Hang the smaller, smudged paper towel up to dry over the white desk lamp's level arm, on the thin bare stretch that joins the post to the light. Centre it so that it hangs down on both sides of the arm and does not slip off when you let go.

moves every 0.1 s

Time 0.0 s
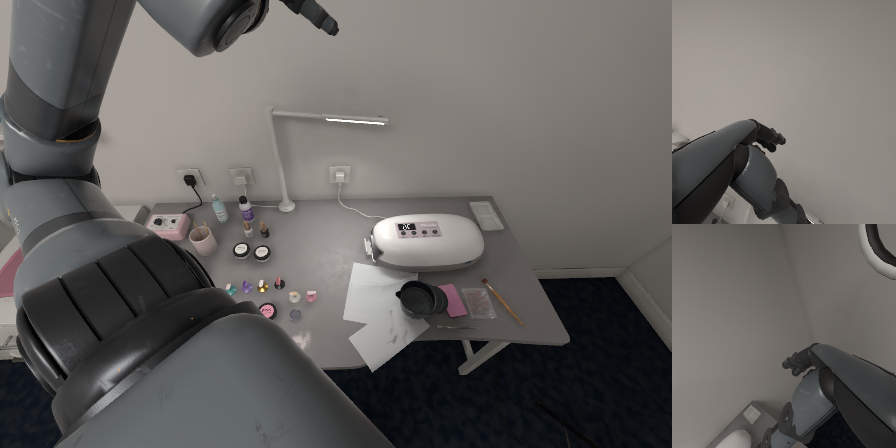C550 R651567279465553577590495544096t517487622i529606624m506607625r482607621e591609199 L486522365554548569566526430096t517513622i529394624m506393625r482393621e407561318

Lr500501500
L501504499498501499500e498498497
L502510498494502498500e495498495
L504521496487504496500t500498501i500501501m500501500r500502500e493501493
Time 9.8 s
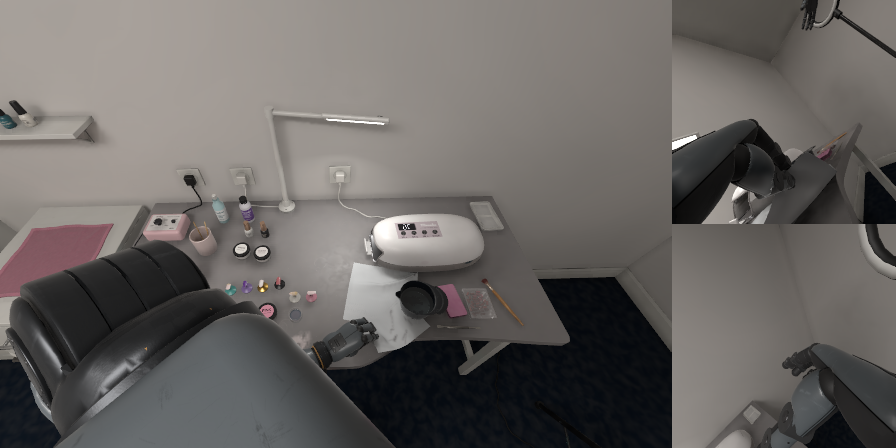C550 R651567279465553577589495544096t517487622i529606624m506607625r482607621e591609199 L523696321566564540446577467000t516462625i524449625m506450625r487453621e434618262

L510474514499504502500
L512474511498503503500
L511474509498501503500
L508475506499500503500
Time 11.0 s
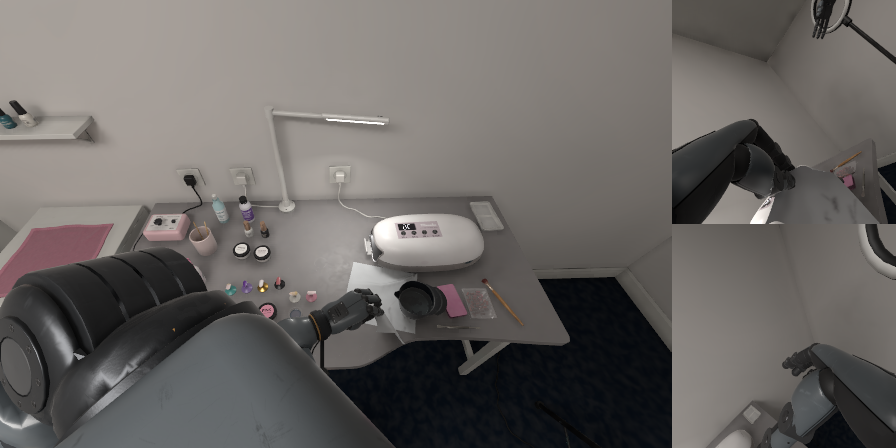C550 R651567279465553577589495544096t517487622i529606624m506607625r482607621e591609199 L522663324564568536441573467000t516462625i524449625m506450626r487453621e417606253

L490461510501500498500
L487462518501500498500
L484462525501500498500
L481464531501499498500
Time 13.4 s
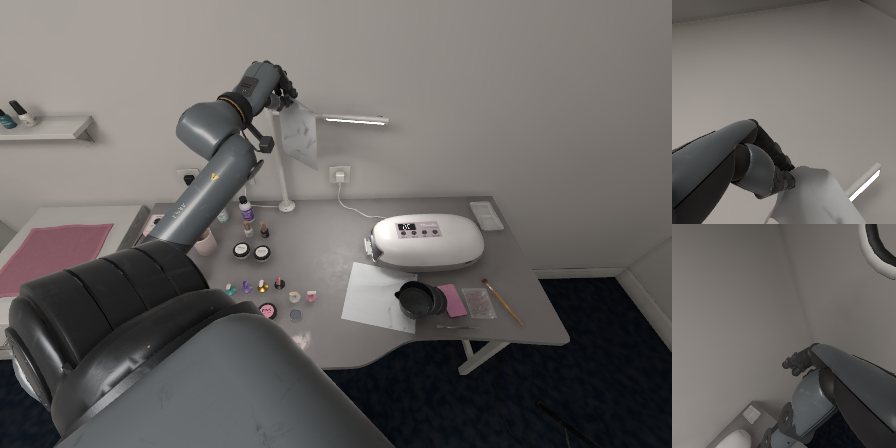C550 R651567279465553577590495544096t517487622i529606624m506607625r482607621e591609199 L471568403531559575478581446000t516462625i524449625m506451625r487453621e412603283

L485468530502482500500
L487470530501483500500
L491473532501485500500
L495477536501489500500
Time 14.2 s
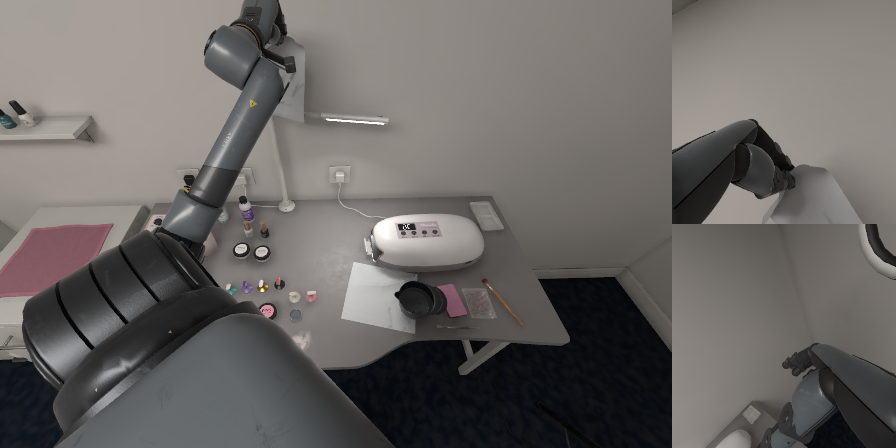C550 R651567279465553577590495544096t517487622i529606624m506607625r482607621e591609199 L465550434510557581494582443000t516462625i524449625m506451625r487453621e430600315

L506495536
L506499532
L505504526
L504506520
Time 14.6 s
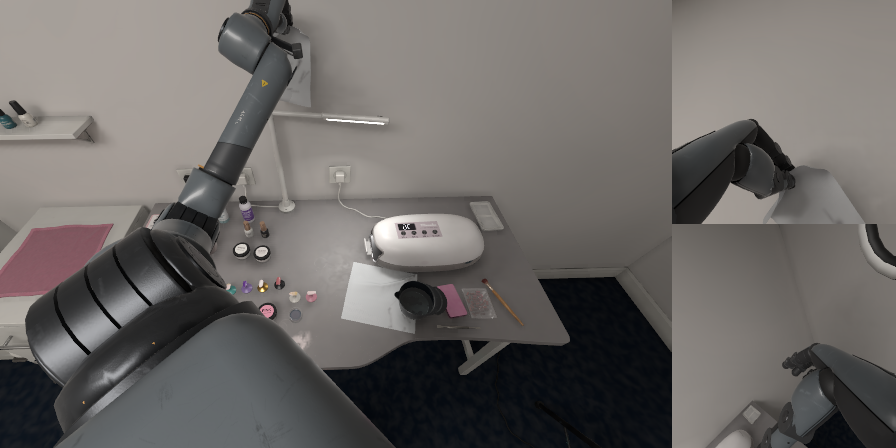C550 R651567279465553577590495544096t517487622i529606624m506607625r482607621e591609199 L467550447510557581494582443000t516462625i524449625m506451625r487453621e435594324

L503510513
L501513507
L501516503
L500519502
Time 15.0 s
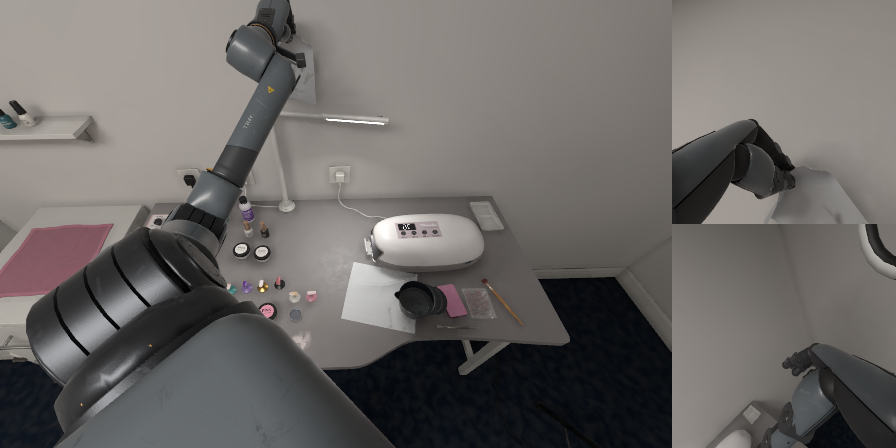C550 R651567279465553577590495544096t517487622i529606624m506607625r482607621e591609199 L467556450510557582494582443000t516462625i524449625m506451625r487453621e438595325

L500523501
L500526500
L500530500
L500532500
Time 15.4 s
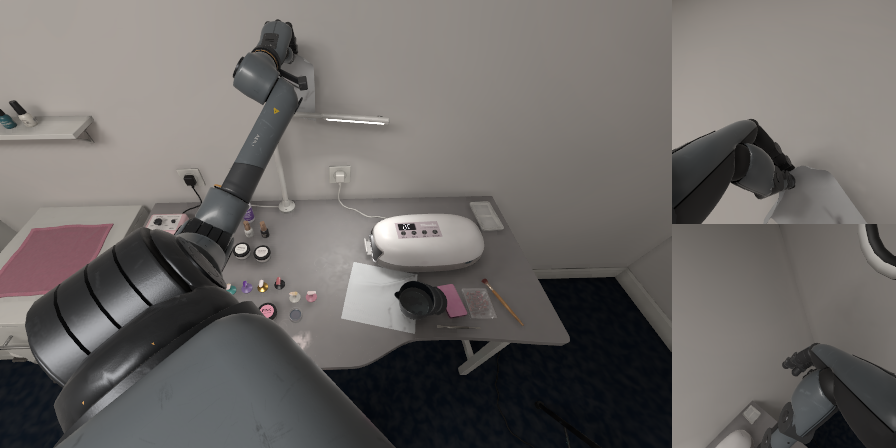C550 R651567279465553577590495544096t517487622i529606624m506607625r482607621e591609199 L467568450510557582494582443000t516462625i524449625m506451625r487453621e441601321

L500531500
L501527500
L501520500
L500512499
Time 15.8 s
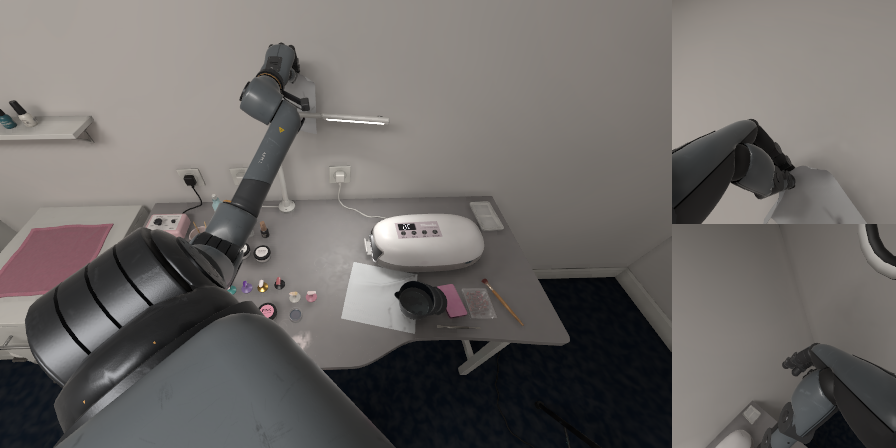C550 R651567279465553577590495544096t517487622i529606624m506607625r482607621e591609199 L467578450510557582494582443000t516462625i524449625m506451625r487453621e445606317

hold
L499501500
hold
hold
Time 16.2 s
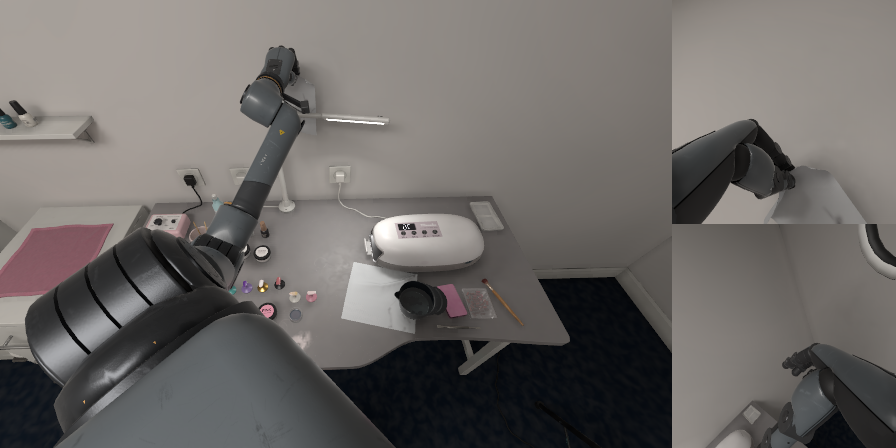C550 R651567279465553577590495544096t517487622i529606624m506607625r482607621e591609199 L467579450509557582494582443000t516462625i524449625m506451625r487453621e445606317

hold
L500504499
L500510498
L499518496
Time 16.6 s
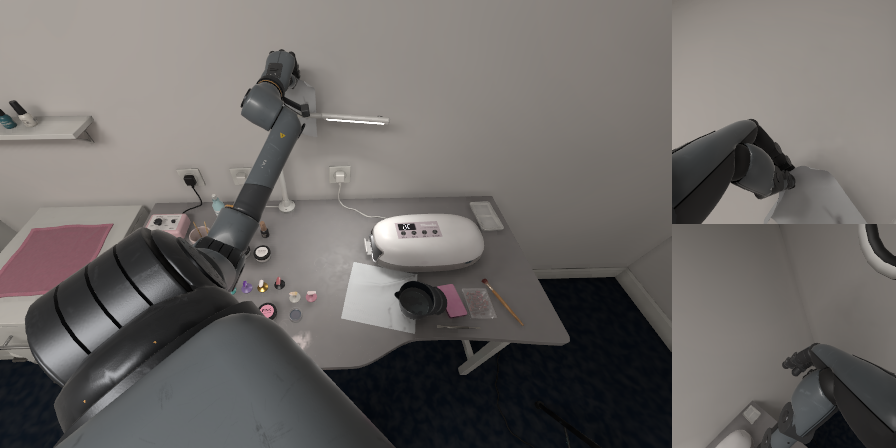C550 R651567279465553577590495544096t517487622i529606624m506607625r482607621e591609199 L467582449509557582494582443000t516462625i524449625m506451625r487453621e446607316

L499524494499501500500
L498527490
L498525485500501499500
L498524481
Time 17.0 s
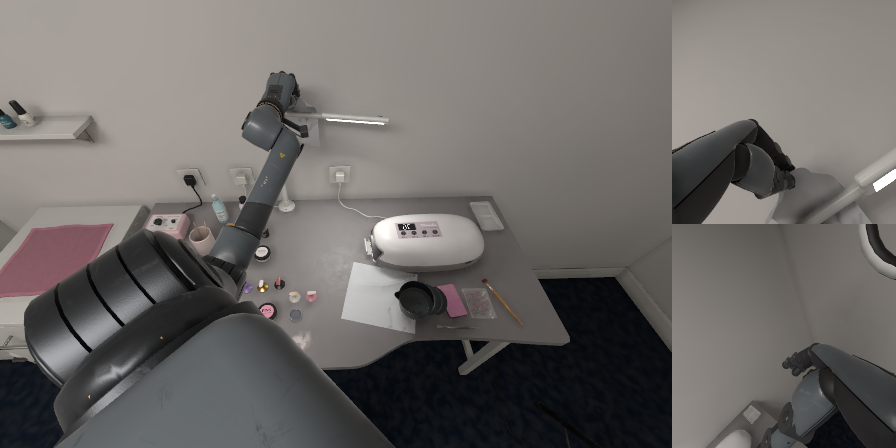C550 R651567279465553577589495544096t517487622i529606624m506607625r482607621e591609199 L466592445511558581493582443000t516462625i524449625m506451625r487453621e447612310

L498522480502501500500
L499523481503502501500
L500524484503504502500
L500526489504505502500
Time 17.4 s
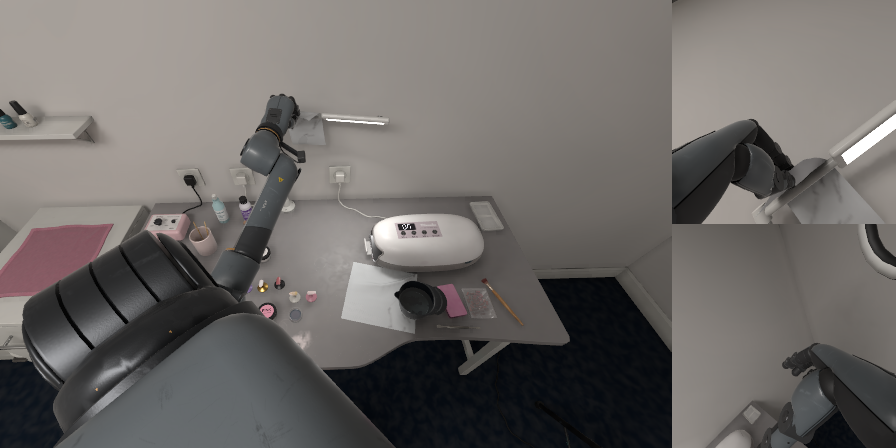C550 R651567279465553577590495544096t517487622i529606624m506607625r482607621e591609199 L466603437513554583489584447000t516462625i524449625m506451625r487453621e447617300

L501528494505505502500
L502529499505506502500
L504527503505506502500
L504525506505506502500
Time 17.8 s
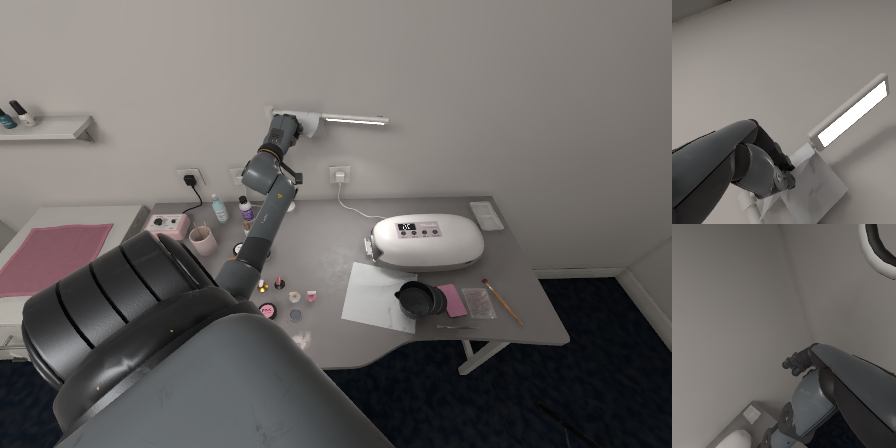C550 R651567279465553577590495544096t517487622i529606624m506607625r482607621e591609199 L467613437518549585483587453000t516462625i524449625m506451625r487453621e448618298

L504523509505506502500
L503518511506505502500
L502514512506504501500
L502510509504503501500
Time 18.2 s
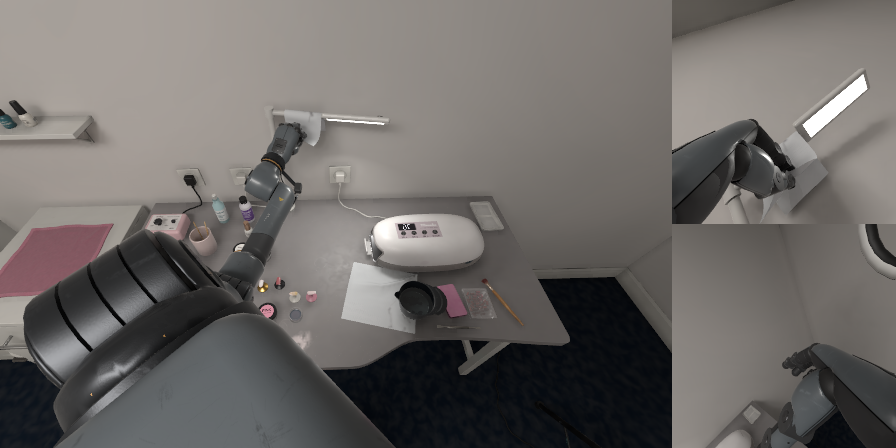C550 R651567279465553577590495544096t517487622i529606624m506607625r482607621e591609199 L469621441523542588478590462000t516462625i524449625m506451625r487453621e450616304

L501505506502502501500
L500501503501501500500
hold
L500500499
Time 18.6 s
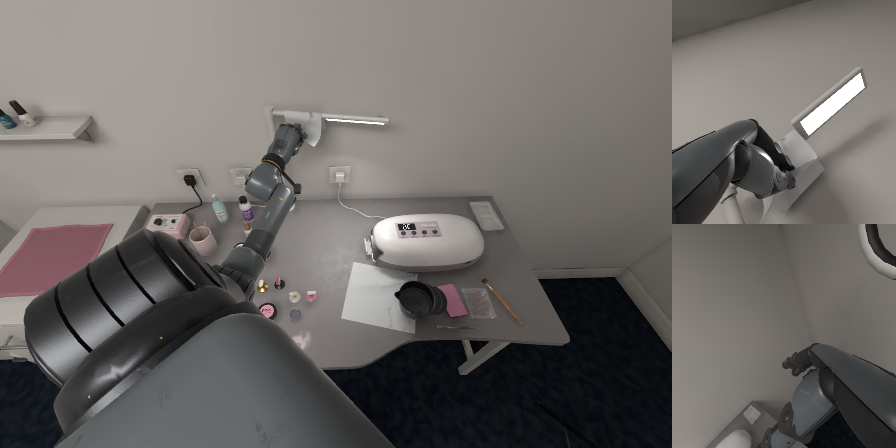C550 R651567279465553577590495544096t517487622i529606624m506607625r482607621e591609199 L469622443524540588477591465000t516462625i524449625m506451625r487453621e450614307

hold
hold
L499500501
L497500501
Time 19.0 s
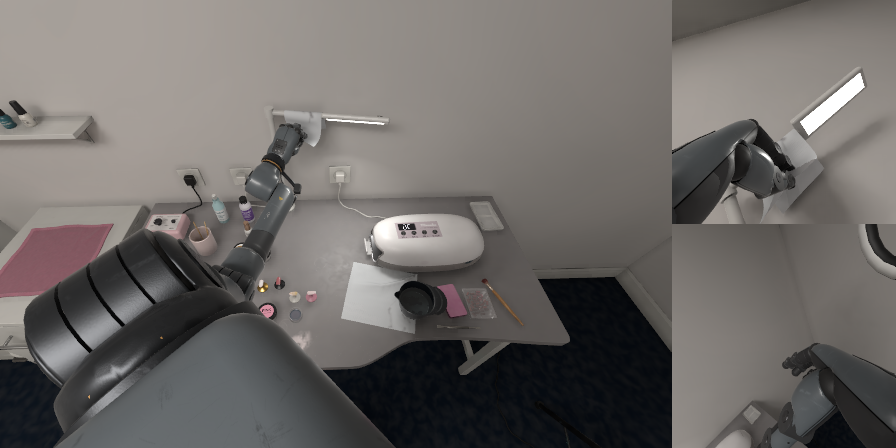C550 R651567279465553577590495544096t517487622i529606624m506607625r482607621e591609199 L469623443524541588477591465000t516462625i524449625m506451625r487453621e450614306

L495500501
L493500500
L494500500
L496500500
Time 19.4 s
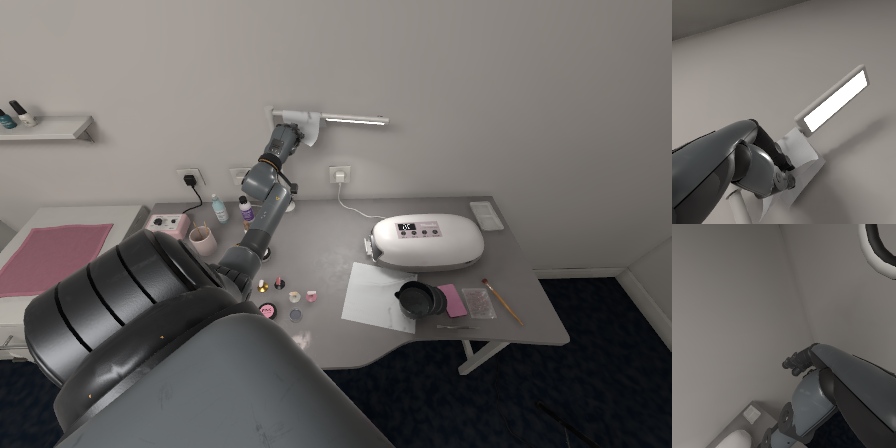C550 R651567279465553577590495544096t517487622i529606624m506607625r482607621e591609199 L466623443524541588476591465000t516462625i524449625m506451625r487453621e449614307

hold
hold
L500500500
hold
